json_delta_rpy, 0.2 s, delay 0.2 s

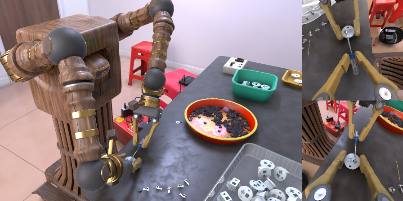R 465 -239 19, -13 81 -57, 99 16 0, 33. L 452 -160 28, 11 -56 -82, -98 -18 0, 14. Camera 792 -654 557, -44 73 -53, 85 53 1

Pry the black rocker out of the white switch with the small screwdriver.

{"right": {"position": {"x": -0.3, "y": -0.6, "z": 4.0}, "rotation": {"roll": 0.0, "pitch": 0.0, "yaw": -0.2}, "grip": 0.25}, "left": {"position": {"x": 1.9, "y": 15.0, "z": 10.4}, "grip": 0.07}}
